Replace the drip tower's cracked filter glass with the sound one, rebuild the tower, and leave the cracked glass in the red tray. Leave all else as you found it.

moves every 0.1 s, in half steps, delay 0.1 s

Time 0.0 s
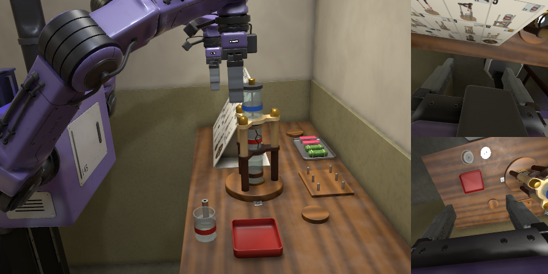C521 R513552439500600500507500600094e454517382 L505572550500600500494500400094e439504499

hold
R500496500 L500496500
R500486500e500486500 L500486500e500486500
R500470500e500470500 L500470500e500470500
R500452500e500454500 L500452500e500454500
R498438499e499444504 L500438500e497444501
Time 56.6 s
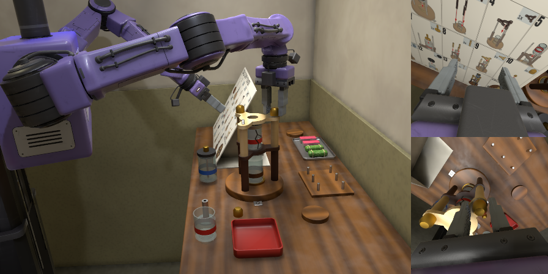C521 R544581492500600500571500430036e494521424 L508593562569571516523500403080e409507586

R500500500500662500500
R500500500500662500500
R500500500500662500500
R498500499500662500500
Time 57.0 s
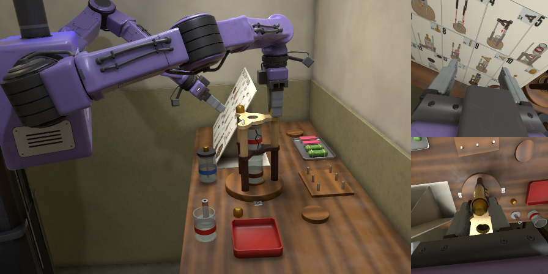C521 R544581492500600500493500400036e494521424 L508593562569571516523500403080e409507586

R498500499499662502500
R498500499499662502500
R500500500500664500500
R500500500500664500500
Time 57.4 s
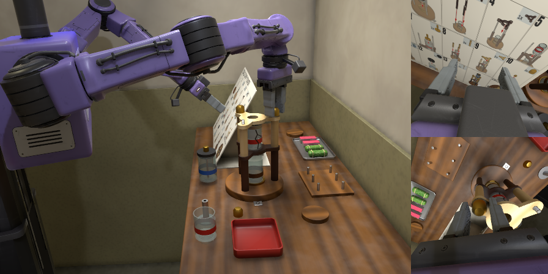C521 R544581492500600500413500450036e494522424 L508593562569571516523500403080e409507586

R500500500500662500500
R500500500500662500500
R500500500500654500500
R500500500500614500500
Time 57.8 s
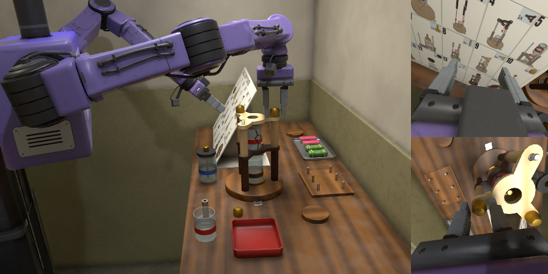C521 R544581492500600500403500523036e495523423 L508593562569571516523500403080e409507586

R500500500500560500476
R500500500500482500500
R500498500500418500500
R498498499500372500500
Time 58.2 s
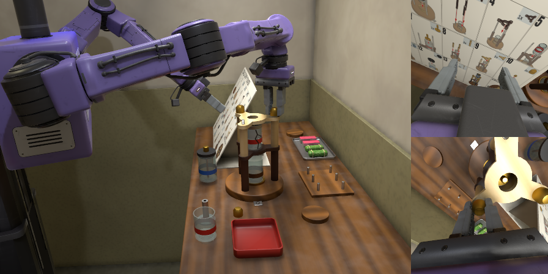C521 R544581492500600500413500549024e495523423 L508593562569571516523500403080e409507586

R500498500500352500500
R500498500500344500500
R500498500500342500500
R500498500500340500500
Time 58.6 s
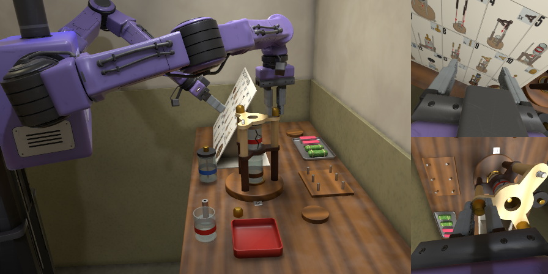C521 R544581492500600500403500475023e494523424 L508593562569571516523500403080e409507586

R500498500500340500500
R500498500500340500500
R500498500500342500500
R500498500500342500500
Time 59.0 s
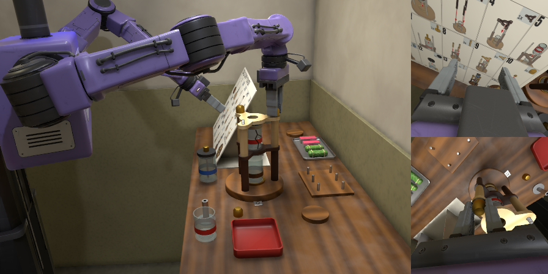C521 R544581492500600500455500411023e494522424 L508593562569571516523500403080e409507586

R500498500500342500500
R500498500500340500500
R502498501500340500500
R502498501500340500500
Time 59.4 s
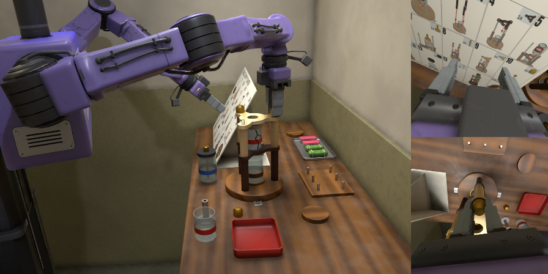C521 R544581491500600500547500412023e494521424 L508593562569571516523500403080e409507586

R502498501500340500500
R502498501500342500500
R502498501500342500500
R500498503500342500500
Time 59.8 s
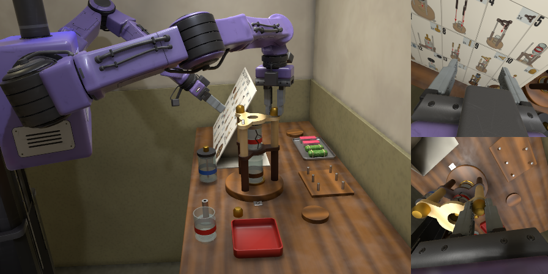C521 R544581491500600500594500467023e494520424 L508593562569571516523500403080e409507586

R499498502500340500500
R499498502500340500500
R499498502500340500500
R499498502500340500500
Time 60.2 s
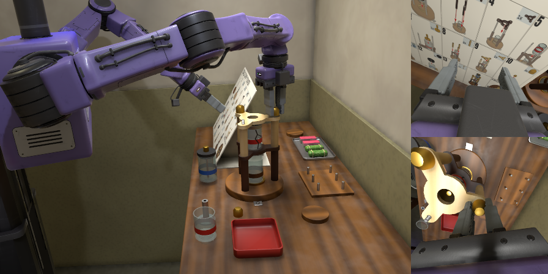C521 R544580491500600500587500549023e494520424 L508593562569571516523500403080e409507586

R499500502500348500500
R499498502502388501500
R499494502
hold
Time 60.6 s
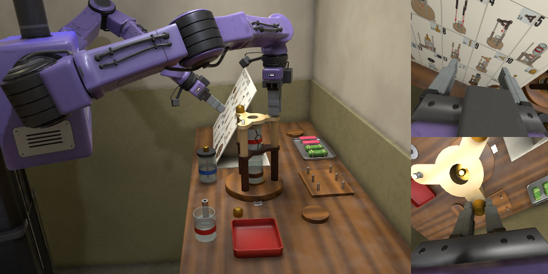C521 R544580492500600500531500595023e494519424 L508593562569571516523500403080e409507586

R499494502500490500500
hold
hold
hold
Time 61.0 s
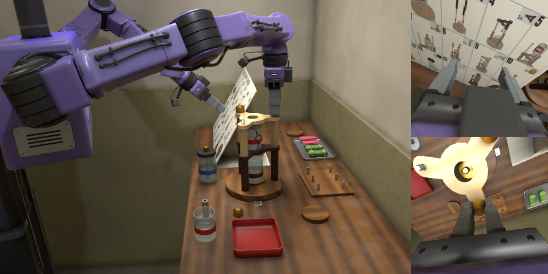C521 R544580492500600500524500597023e493519425 L508593562569571516523500403080e409507586

hold
R500482500
R498466496500504500500
R495456474500524500500
R493460447500546500500
R491492420500572500500
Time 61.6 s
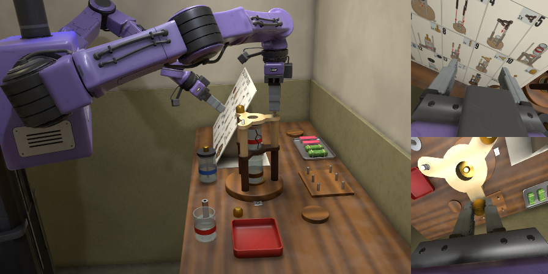C521 R544576491500600500527500596023e493517424 L508593562569571516523500403080e409507586

R491530407500592500500
R488570410500612503500
R488596420500628503500
R489618429499638502500
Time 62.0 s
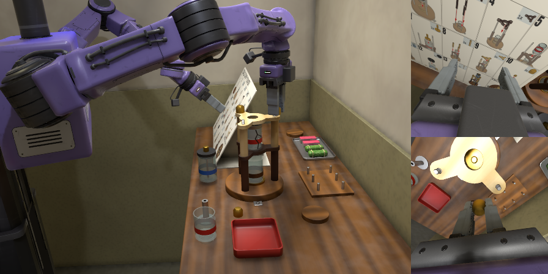C521 R542578478500600500565500576023e496515409 L508593562569571516523500403080e409507586

R490634431500644500500
R490646431500646500500
R489650429500648500500
R490650431500648500500
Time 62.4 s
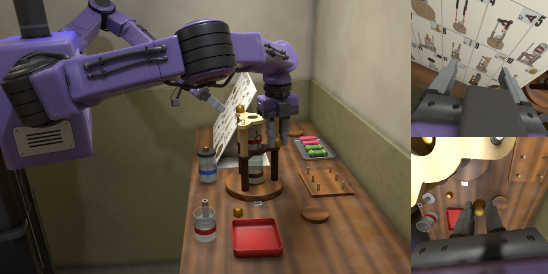C521 R541598467500600500599500511023e498524398 L508593562569571516523500403080e409507586

R490648434500642500500
R492638448500612500500
R494624462500576500500
R496598479
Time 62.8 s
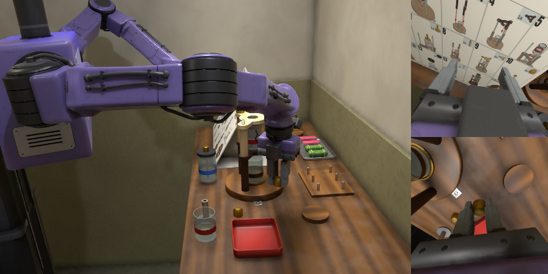C521 R539621457499600500581501441023e498536391 L508593562569571516523500403080e409507586

R499574489498518499500
R500552497
R498538499
R500524500
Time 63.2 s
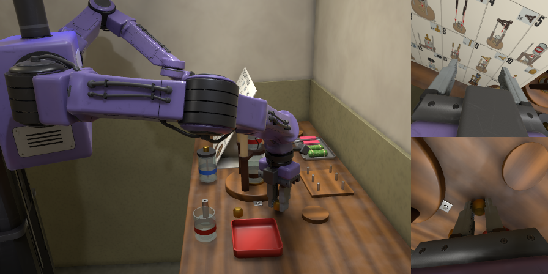C521 R539634455500600500569500428023e497543392 L508593562569571516523500403080e409507586

hold
R500504500
hold
hold
R500500500500500500519
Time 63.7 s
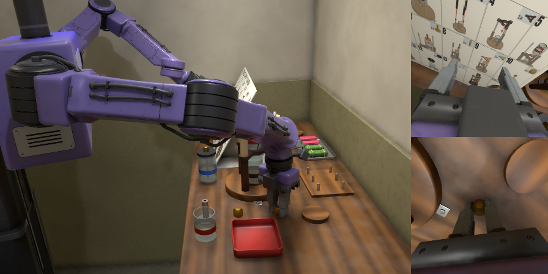C521 R539637455500600500569500427023e497545393 L508593562569571516523500403080e409507586

hold
hold
hold
R500492500
R500476500
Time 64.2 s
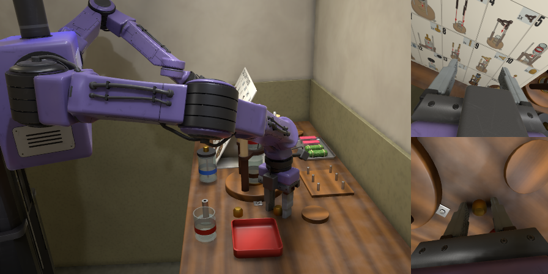C521 R539637455500600500569500427042e497545393 L508593562569571516523500403080e409507586

R500448500
R500418500
R497388508500508500500
R492360517500520500500
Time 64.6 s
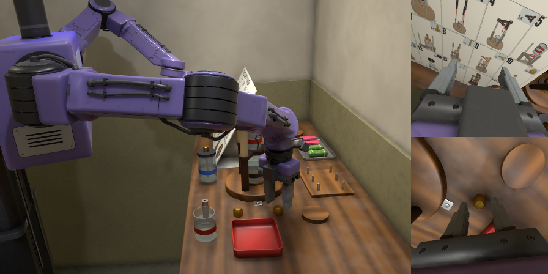C521 R539629455500600500569500427042e497541391 L508593562569571516523500403080e409507586

R487344533500536500500
R482336547500550500500
R479334557500562500500
R476336565500568500500
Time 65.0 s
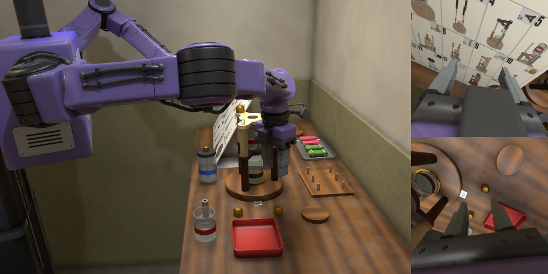C521 R537606460501600500554500416042e497530389 L508593562569571516523500403080e409507586

R470344578500574503500
R464356593500578503500
R457380615499580502500
R449412635499582502500
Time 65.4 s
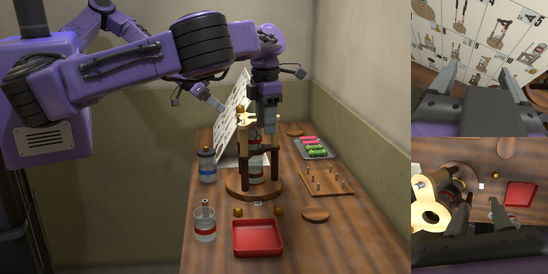C521 R533582472500600500517500401042e496519395 L508593562569571516523500403080e409507586

R445444647500578500500
R445472650500572500500
R452488632500560500500
R460496605500546500500
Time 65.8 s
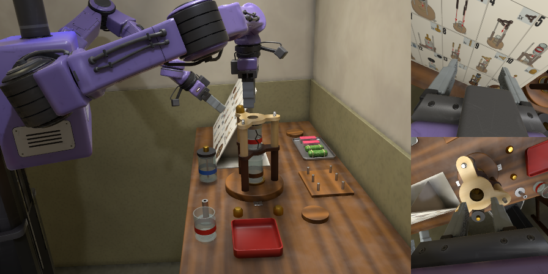C521 R525573494500600499476499403042e495515413 L508593562569571516523500403080e409507586

R474498570501532498500
R485500539
hold
hold
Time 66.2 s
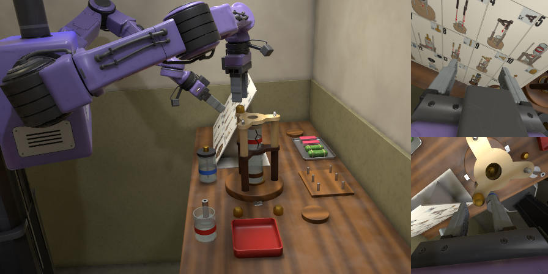C521 R521572505500600499459500409042e492516426 L508593562569571516523500403080e409507586

hold
hold
R500514500
R500526500
R501538498
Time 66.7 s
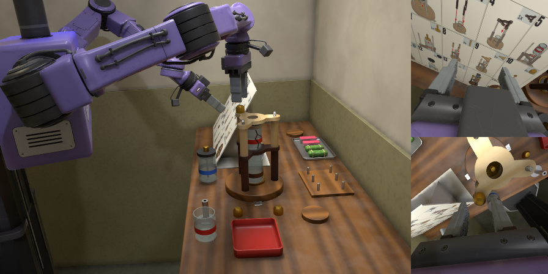C521 R521573506500600500459500409042e492516427 L508593562569571516523500403080e409507586

R501540498
R501538498
R498532499
R500522500
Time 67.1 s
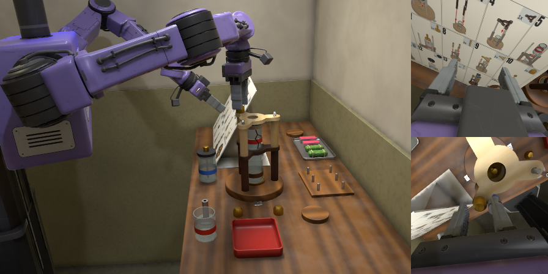C521 R521579506500600500459500409042e493519427 L508593562569571516523500403080e409507586

hold
hold
hold
R500500500500500500470
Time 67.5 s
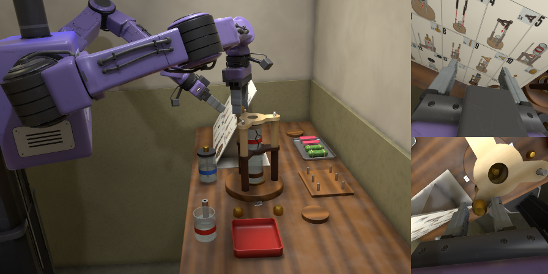C521 R521581506500600500459500409042e493521427 L508593562569571516523500403080e409507586

hold
hold
hold
hold
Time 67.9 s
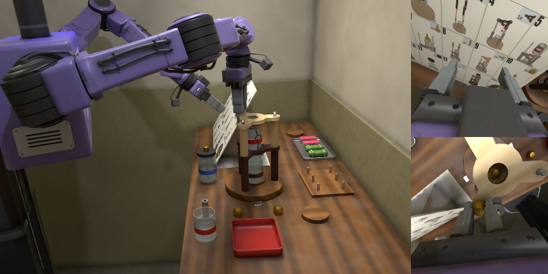C521 R521581506500600500459500409023e493521427 L508593562569571516523500403080e409507586

hold
R500500500500454500500
R500500500500408500500
R500500500502368501500
R500500500502352501500
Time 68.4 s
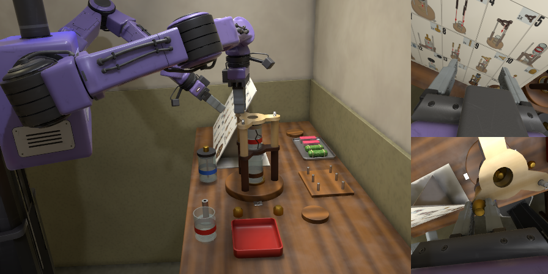C521 R521581506500600500484500401023e493520427 L508593562569571516523500403080e409507586

R500500500500346500500
R500500500500344500500
R500500500500344500500
R500500500500344500500
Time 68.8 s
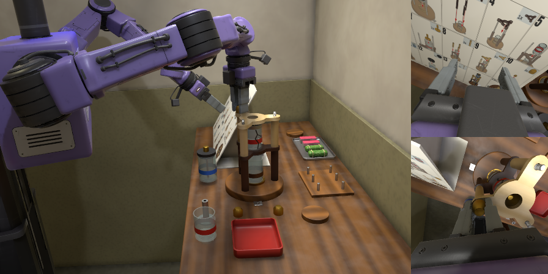C521 R521581506500600500561500420023e493519427 L508593562569571516523500403080e409507586

R500500500500346500500
R500500500500346500500
R500500500500346500500
R500500500500344500500
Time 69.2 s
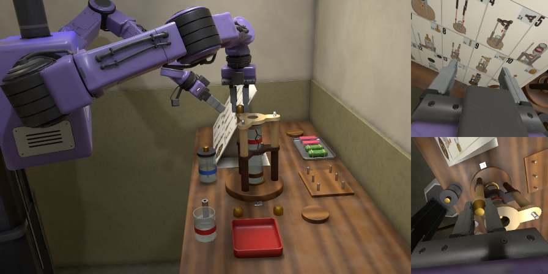C521 R521581506500600500600500491023e492518427 L508593562569571516523500403080e409507586

R500500500500344500500
R500500500500344500500
R500500500500344500500
R500500500500344500500
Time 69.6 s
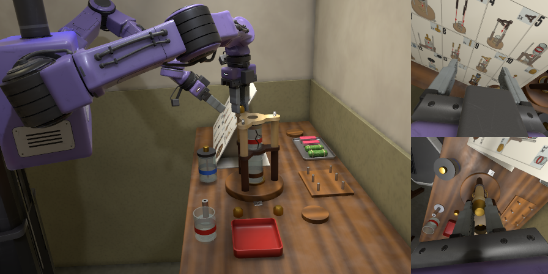C521 R521581506500600500567500575023e492517427 L508593562569571516523500403080e409507586

R500500500500344500500
R500500500500346500500
R500500500500346500500
R500500500500352500500
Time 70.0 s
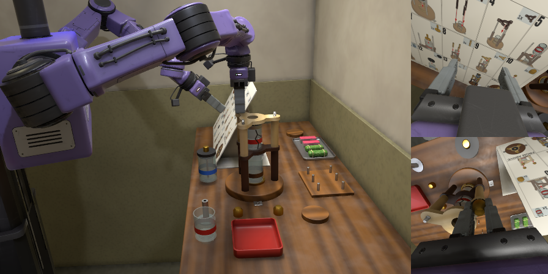C521 R521581506500600500501500600023e492517427 L508593562569571516523500403080e409507586

R500500500500390500500
R500500500500442500513
R500500500500520500500
R500500500500586500500
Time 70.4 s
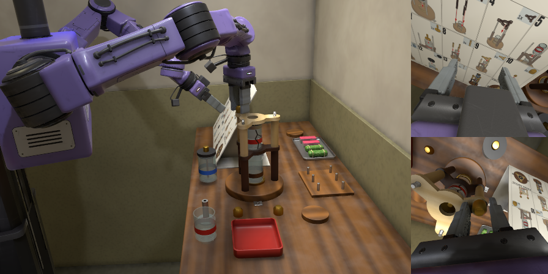C521 R521581506500600500448500586036e492516428 L508593562569571516523500403080e409507586

R500500500500632500500
R500498500500652500500
R500498500500658500500
R500500500500660500500
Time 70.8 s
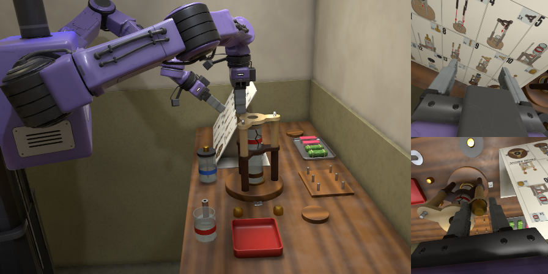C521 R521581506500600500521500598036e492517428 L508593562569571516523500403080e409507586

R500500500500662500500
R500500500500662500500
R500500500500662500500
R500500500500662500500
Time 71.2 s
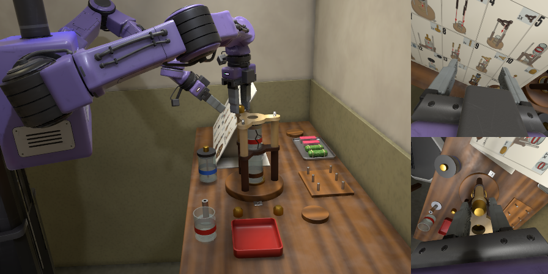C521 R521581506500600500582500557036e492517427 L508593562569571516523500403080e409507586

R500500500500662500500
R500500500500662500500
R498500499500662500500
R498500499500662500500
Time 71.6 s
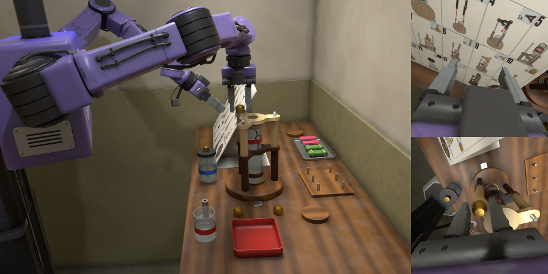C521 R521581506500600500597500474036e492518427 L508593562569571516523500403080e409507586

R498500499500662500500
R500500500500664500500
R500500500500664500500
R501500498500664500500
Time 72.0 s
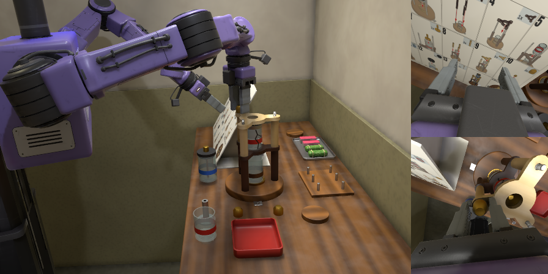C521 R521581506500600500542500409036e493519427 L508593562569571516523500403080e409507586

R501500498500662500500
R500500500500662500500
R500500500499662502500
R500500500499662502500
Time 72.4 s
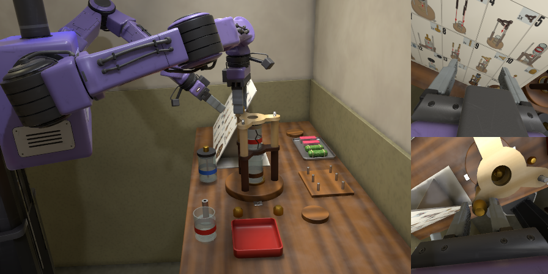C521 R521581506500600500458500409036e493521426 L508593562569571516523500403080e409507586

R500500500499662502500
R500498500500662500500
R500498500500662500500
R498500499500654500500
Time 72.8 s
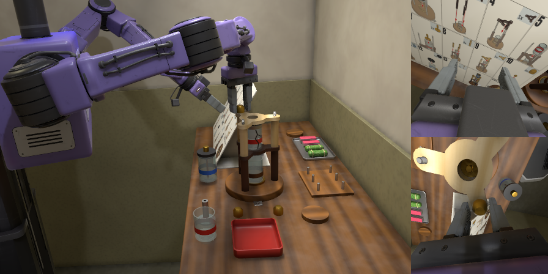C521 R521581506500600500404500473036e493522427 L508593562569571516523500403080e409507586

R498500499500614500500
R500500500500560500476
R500500500500482500500
R500500500500414500500
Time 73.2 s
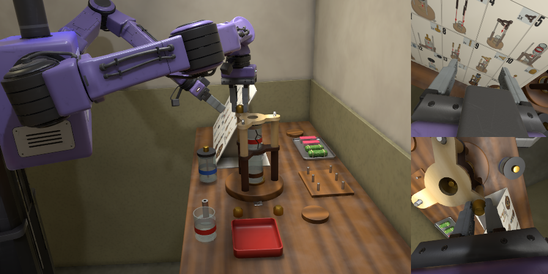C521 R521581506500600500404500530023e494524426 L508593562569571516523500403080e409507586

R500500500500368500500
R500500500500348500500
R500500500500342500500
R500500500500340500500
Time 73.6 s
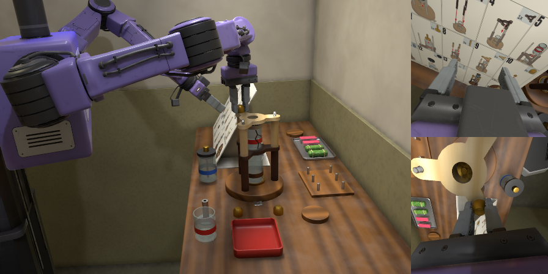C521 R521581506500600500406500466023e494522426 L508593562569571516523500403080e409507586

R500500500500338500500
R500500500500338500500
R500500500500338500500
R500500500500338500500
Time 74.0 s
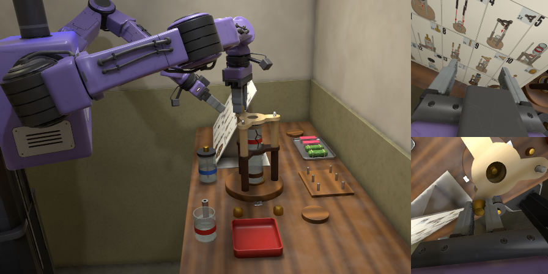C521 R521581506500600500465500406023e493521427 L508593562569571516523500403080e409507586

R500500500500338500500
R500500500500336500500
R502500501500336500500
R502500501500338500500
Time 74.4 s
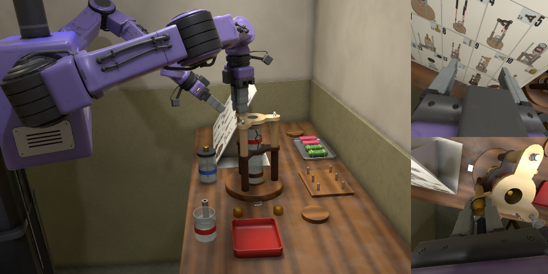C521 R521581506500600500549500413023e493519427 L508593562569571516523500403080e409507586

R502500501500338500500
R502500501502338501500
R502500501502338501500
R500500500502338501500
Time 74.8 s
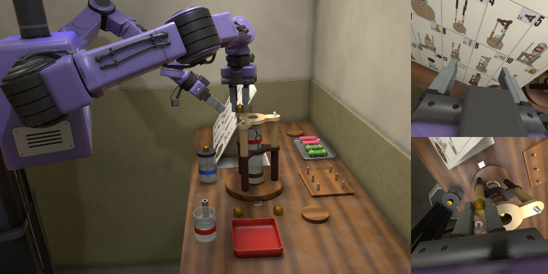C521 R521581505500600500598500480023e492518427 L508593562569571516523500403080e409507586

R499500502502338501500
R499500502502336501500
R499500502500336500500
R499500502500338500500
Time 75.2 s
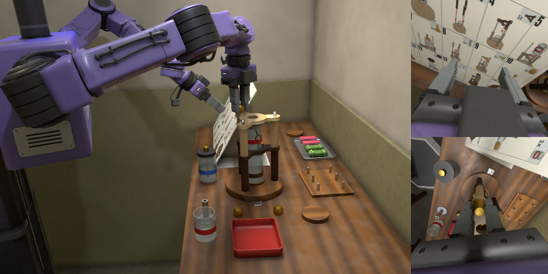C521 R521581506500600500578500562023e492517427 L508593562569571516523500403080e409507586

R499500502500338500500
R499500502500338500500
R499500502500338500500
R499500502500344500500
